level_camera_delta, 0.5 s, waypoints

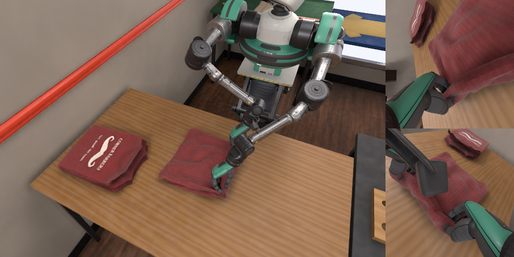R 199 891 678, 26 93 -27, -94 30 13, 3, tips 20 41 124, 23 60 127, 5 58 126, -13 52 121, -27 53 109. L 106 894 490, 18 89 -42, 94 -28 -19, 2, tips 17 -42 122, 24 -60 125, 3 -60 125, -13 -55 123, -27 -56 109. Base. Camera 1746, -2 74 67, 100 3 0

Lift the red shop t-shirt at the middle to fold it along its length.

R504506498500500500497t500533482i496477490m500491495r500500500l500500500 L504505498500500500498t503471485i496519492m501510496r500502499l500499500 B500499500
